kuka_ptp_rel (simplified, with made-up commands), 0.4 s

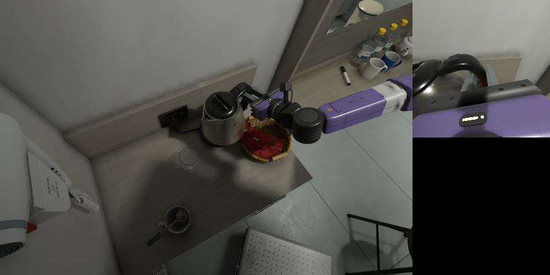R joints 1 76 -115 118 -7 -69 -88, 681 508 246, 59 72 -37, 79 -60 10, 24. Torso joints 496. Camera 170 497 806, 46 13 -88, 31 -95 2

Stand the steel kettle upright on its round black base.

PTP_REL {A1 -0.95, A2 -5.34, A3 -1.27, A4 -7.25, A5 -3.98, A6 -0.85, A7 3.42}
GRIP(0.0)
